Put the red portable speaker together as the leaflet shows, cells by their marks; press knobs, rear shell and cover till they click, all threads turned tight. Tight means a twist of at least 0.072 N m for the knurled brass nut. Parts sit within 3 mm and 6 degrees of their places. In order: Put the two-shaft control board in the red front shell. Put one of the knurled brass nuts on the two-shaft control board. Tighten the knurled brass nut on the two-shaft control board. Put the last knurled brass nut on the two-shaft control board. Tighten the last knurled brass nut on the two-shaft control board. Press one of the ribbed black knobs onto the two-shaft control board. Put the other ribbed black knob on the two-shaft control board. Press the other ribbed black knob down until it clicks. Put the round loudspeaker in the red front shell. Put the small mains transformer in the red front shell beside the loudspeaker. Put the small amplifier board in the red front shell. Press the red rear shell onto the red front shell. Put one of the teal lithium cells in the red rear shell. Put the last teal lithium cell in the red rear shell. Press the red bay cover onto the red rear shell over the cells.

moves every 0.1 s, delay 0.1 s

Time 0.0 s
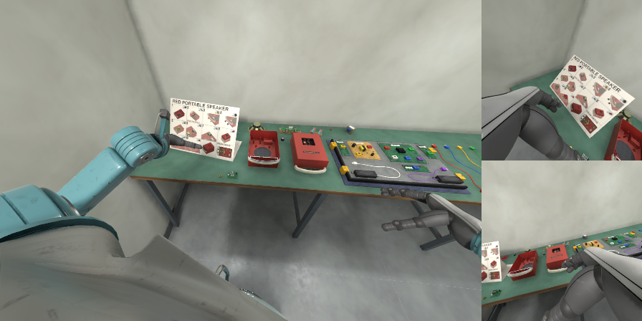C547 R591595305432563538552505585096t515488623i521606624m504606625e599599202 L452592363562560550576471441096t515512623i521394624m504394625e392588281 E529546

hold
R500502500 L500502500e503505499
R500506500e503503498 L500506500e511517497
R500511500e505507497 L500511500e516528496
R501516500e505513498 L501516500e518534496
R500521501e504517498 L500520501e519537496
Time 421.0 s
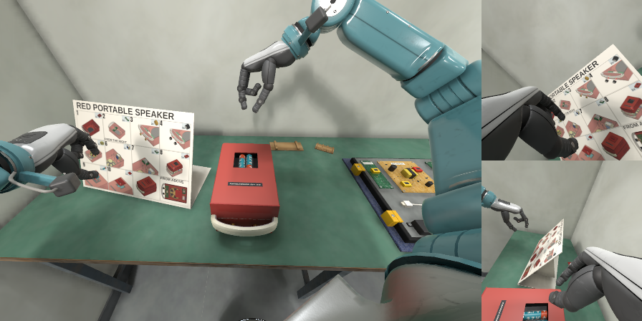C544 R504542349479592466413499550006t515532625i515562626m506543574e593528323 L419559317488591540526542413023t515480624i515427625m506457574e380554231 E471543

hold
B500500501
B501500508
B504501520
B507502534
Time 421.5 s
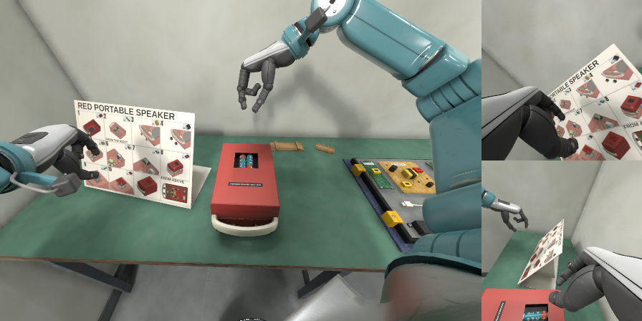C544 R504542349479592466413499550006t515532625i515562626m506543574e593527323 L419559317488591540526542413023t515480624i515427625m506457574e380555231 E471543

B510502548
B512502558
B513503566
B514504570
B514504572
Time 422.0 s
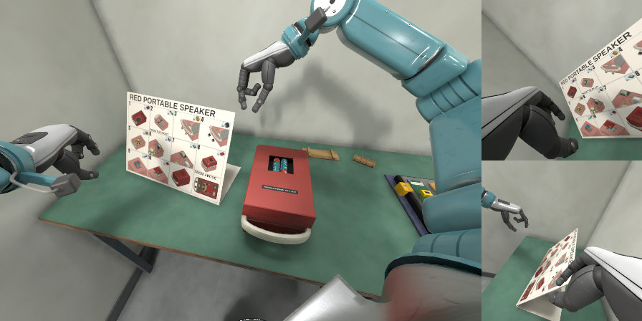C544 R504542349479592466413499550006t515532625i515562626m506543574e593527322 L419559317488591540526542413023t515480624i515427625m506457574e380555231 E471543

B514503570
B513503565
B511503557
B509502547
B507501535
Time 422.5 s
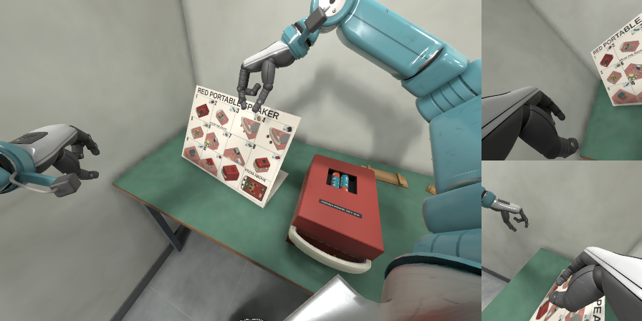C544 R504542349480592466413499550006t515532625i515562626m506543574e593527322 L419559317488591540526542413023t515480624i515427625m506457574e380555231 E471543

B504501521
hold
hold
hold
hold
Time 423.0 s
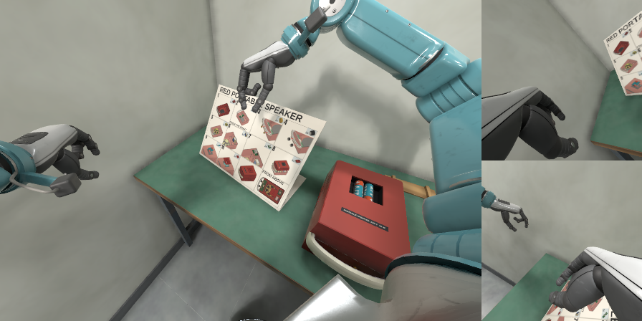C544 R504542349479592466413499550006t515532625i515562626m506543574e593527323 L419559317488591540526542413023t515480624i515427625m506457574e380555232 E471543

hold
hold
hold
R503502504500502500500t500497500i500503500
R507503510499505500500t500495500i500505500
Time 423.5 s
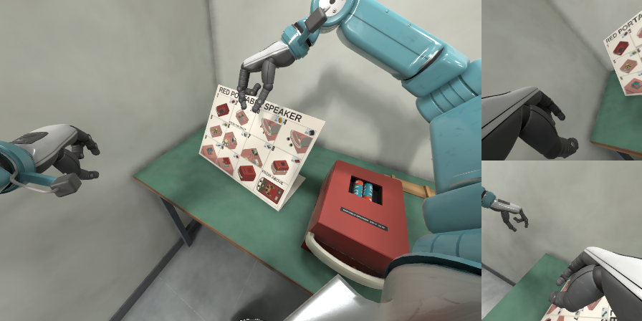C544 R504543350479592467414499551006t515532625i515562626m506543574e594527322 L419559317488591540526542413023t515480624i515427625m506457574e380555231 E471543

R513505520499509501500i500504500
R518505528498513501500
R523502534498516502500
R526498538498518502500
R528496539499518502500
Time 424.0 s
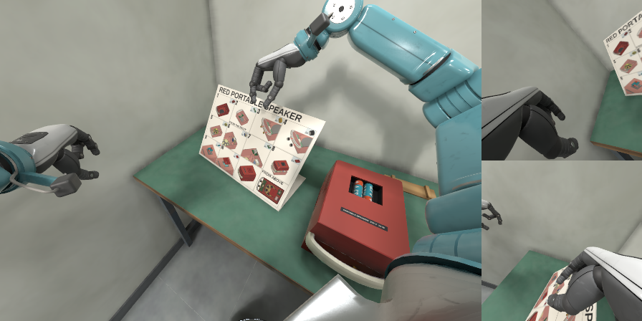C544 R512544363470590469426499568012t515527624i515566626m506543575e597529321 L419559317488591540526542413023t515480624i515427625m506457574e380555231 E471543

R529497538498518502500
R529501537498519502500
R529507536499519501500e506501496
R528514533499518502500e508502494
R527521529499518502500
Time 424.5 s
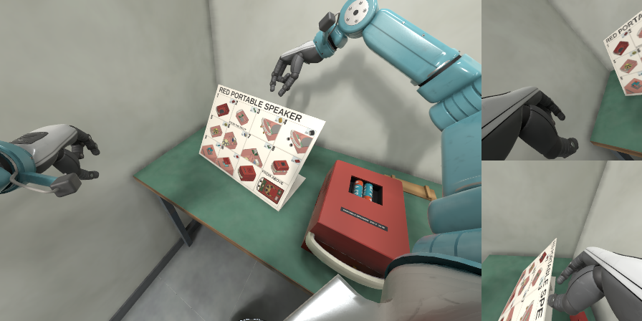C544 R527545383458588478453500588012t515527624i515566626m506543575e599530319 L419559317488591540526542413023t515480624i515427625m506457574e380555231 E471543

R525529526499519502500
R523534523500519502500
R520537521500518503500
R519539519500518503500
R517542517500519503500
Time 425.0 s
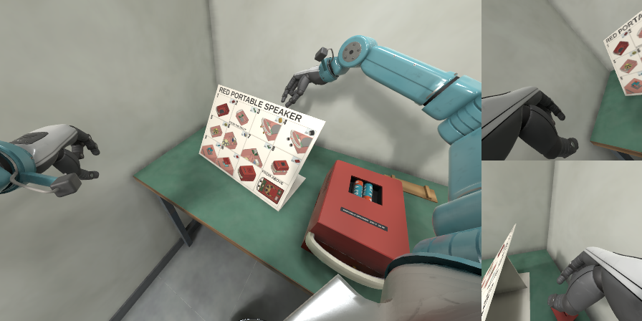C544 R539562397449585493485500599012t515527624i515566626m506543575e604535315 L419559317488591540526542413023t515480624i515427625m506457574e380555231 E471543

R516542516500519502500
R515543516500518502500
R514543515500518503500
R514544515501518503500
R513543514501518503500
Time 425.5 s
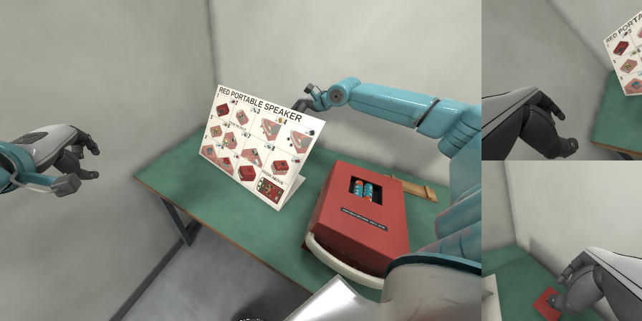C544 R547584406445583511519500598013t515527624i515566626m506543575e606540314 L419559317488591540526542413023t515480624i515427625m506457574e380555231 E471543

R509541512501516502500e491506509
R506538511501513502500
R501531509501508501500
R498527505500504500500
R497517503500502500500
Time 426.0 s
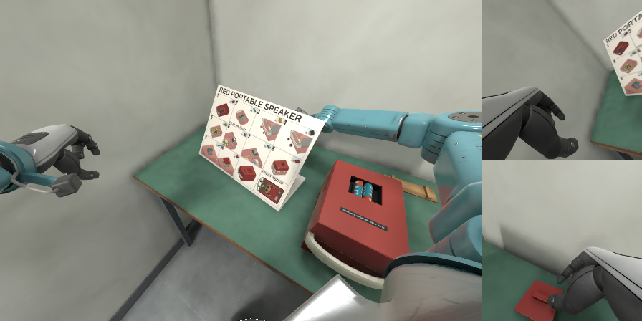C544 R550604412446581524540500592013t515527624i515566626m506543575e602544317 L419560317488591540526542413023t515480624i515427625m506457574e380555231 E471543

R498510502
R499504501
hold
hold
R497502501
R494505502
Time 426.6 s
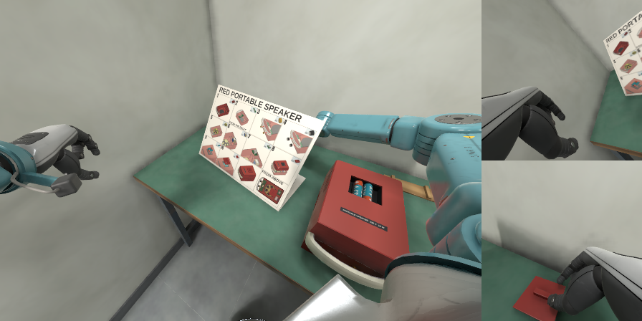C544 R550608413447581524541500591013t515527624i515566626m506543575e600546319 L419560317488591540526542413023t515480624i515427625m506457574e380555231 E471543

R490509504
R487512506
R487512506500499500500
R490511505
R494508502500500500500
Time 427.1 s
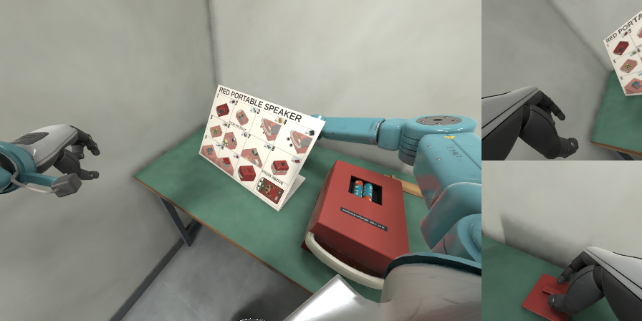C544 R544613415446581524541500591013t515527624i515566626m506543575e595549322 L419560317488591540526542413023t515480624i515427625m506457574e380555231 E471543

R497504501
R499503500
hold
R500503500
hold
Rt500503500i500497500
Rt499505500i500494500
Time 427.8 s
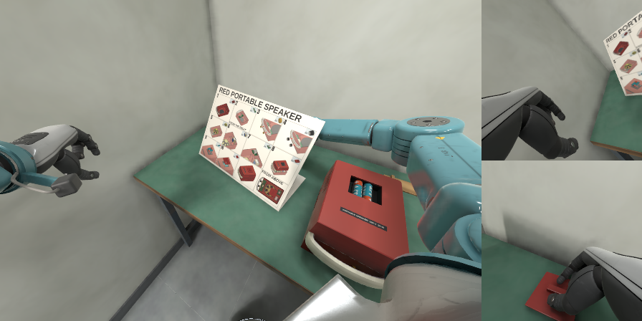C544 R543615416446581524541500591012t516528624i516566626m506543575e593550323 L419560317488591540526542413023t515480624i515427625m506457574e380555232 E471543

hold
Rt499505500i500493500
Rt499505500i500493500
Rt499505500i501493500
Rt499506499i501492499
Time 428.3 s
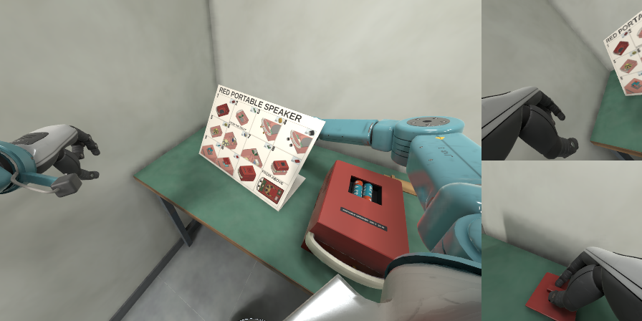C544 R543615416446581524541500591003t516533625i516558626m506543574e593550323 L419560317488591540526542413023t515480624i515427625m506457574e380555232 E471543

Rt499504499i501494498
Rt500510497i502488496m500500497
Rt500516494i503483493
Rt500517494i503482493m500500497
Rt500517494i503481493m500500497
Rm500500497
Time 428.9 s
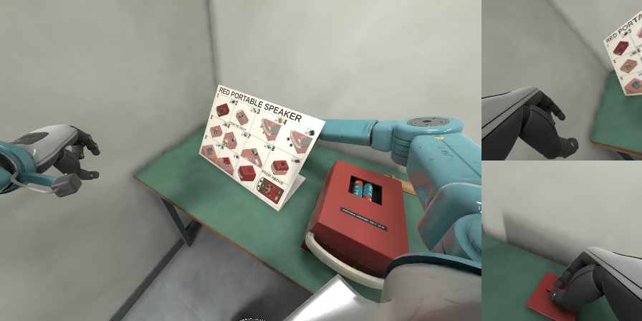C544 R543615416446581524541500591000t516535625i516556626m506543571e593550323 L419560317488591540526542413023t515480624i515427625m506457574e380555231 E471543

Rm500500497
Rm500500497
R500500500500500500500
Rm500500497
hold
Rt501517494m500500497
Rt501515495i503484494
